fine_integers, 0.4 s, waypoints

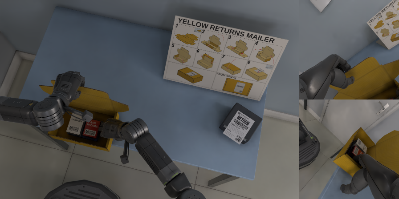R 431 -136 801, 12 -6 -99, -2 100 -7, 65, tips 15 6 124, 22 86 125, 4 87 125, -12 87 122, -27 88 109. L 514 -10 1049, 24 3 -97, -97 -2 -24, 14, tips 15 -32 125, 21 -60 126, 4 -62 125, -12 -64 121, -27 -64 109. Base. Camera 189 -330 2082, 31 7 -95, 24 -97 1
43063,-13611,80073,-368,30241,-974,6507,1515,626,12440,2156,8571,12523,393,8696,12537,-1223,8736,12181,-2746,8832,10933,51367,-1039,104874,-21069,20539,-2265,1351,1503,-3222,12462,2074,-5994,12582,401,-6151,12534,-1214,-6390,12137,-2713,-6400,10928,0,0,0

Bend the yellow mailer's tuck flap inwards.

42926,-13800,78774,-335,30241,-1088,5950,1522,780,12444,2098,8567,12502,393,8521,12537,-1226,8683,12182,-2753,8812,10939,51191,-1021,104929,-21070,20555,-2266,0,1509,-4016,12467,2075,-5056,12597,402,-5368,12540,-1214,-5763,12139,-2716,-5618,10932,-7,3,1
